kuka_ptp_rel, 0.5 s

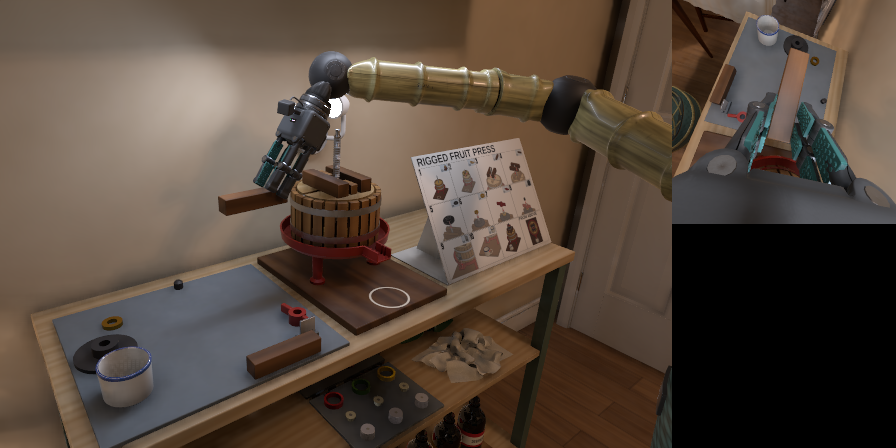R joints 104 41 85 88 118 65 -32, 856 -82 1000, 14 55 -82, 97 -23 0, 29. Torso joints 497. Camera 227 542 1274, 56 -74 -37, -79 -62 3

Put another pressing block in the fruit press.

PTP_REL {A1 3.18, A2 10.79, A3 0.81, A4 6.94, A5 2.32, A6 4.56, A7 -1.80}
GRIP(19.7)
